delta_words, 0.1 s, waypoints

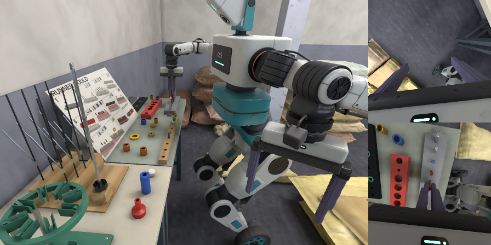R -69 368 1121, 0 100 0, 100 0 -8, 8. L 216 334 301, 0 100 0, -83 0 55, 128. Base. Camera 450, 0 44 90, 100 -1 0

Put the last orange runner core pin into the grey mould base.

R down 4 tipaway 0 close 8 L cw 1 B500500500
